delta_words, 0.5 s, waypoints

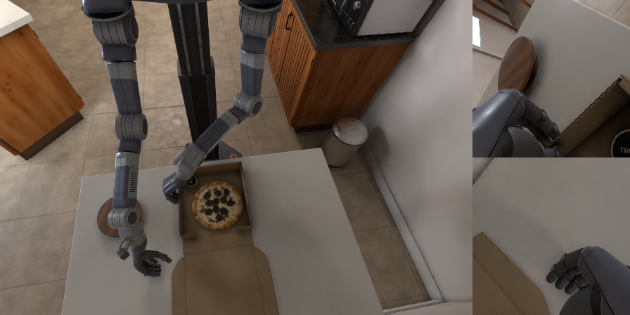R -226 969 112, 79 57 -23, -60 63 -49, 52, tips 15 14 124, 21 80 125, 4 80 125, -12 81 122, -28 83 109. L -204 980 381, 15 95 -29, 98 -11 15, 0, tips 15 -37 124, 21 -52 125, 4 -52 125, -13 -51 122, -28 -51 110. Base. Camera 1829, 3 87 50, 100 -3 0

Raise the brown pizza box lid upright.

R right 0 open 1t500500500i500499500m500500500r500500500l500499500 L right 3 up 13 tipleft 3 open 1t501486495i500507497m500504498r500503499l501502500 B500500500
